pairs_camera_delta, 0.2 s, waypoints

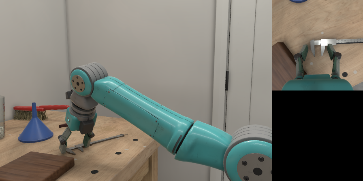R -182 163 679, -29 82 50, 79 -9 61, 62. Camera 272, -1 -99 -14

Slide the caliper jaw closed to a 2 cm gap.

position x=+1 y=-1 z=-1 rotation rx=+0.0 ry=+0.0 rz=-0.1 grip=+14
